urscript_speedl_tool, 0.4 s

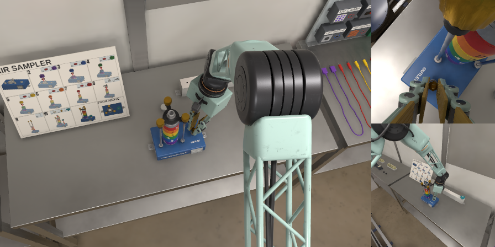R 99 1194 537, -15 98 -15, -70 0 71, 15. Base. Camera 2151, 5 91 42, 100 -5 0

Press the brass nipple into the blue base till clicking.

speedl(in_tool([-0.007, 0.001, 0.024, 0.00, 0.00, 0.00]), a=5)
rq_move(255)
set_base([0.000, 0.000, 0.000])
